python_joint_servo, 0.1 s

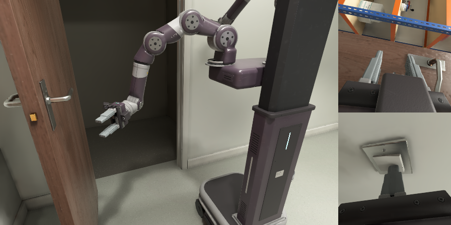R joints -16 11 26 99 56 -42 54, 614 -158 1206, 91 -32 -26, 24 -9 97, 0. L joints 78 67 38 61 61 -78 77, -21 724 882, -73 68 -9, -6 7 100, 50. Torso joints 747. Camera -693 715 1199, 87 -32 -39, -35 -94 -1
right.servo_j([-0.277, 0.184, 0.460, 1.721, 0.975, -0.741, 0.935])
right.gripper.move(0.000)
left.servo_j([1.359, 1.168, 0.665, 1.056, 1.065, -1.353, 1.337])
left.gripper.move(0.050)
torso.move(0.747)

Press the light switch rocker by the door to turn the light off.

right.servo_j([-0.273, 0.206, 0.454, 1.697, 0.975, -0.735, 0.931])
left.servo_j([1.357, 1.169, 0.665, 1.055, 1.067, -1.354, 1.336])
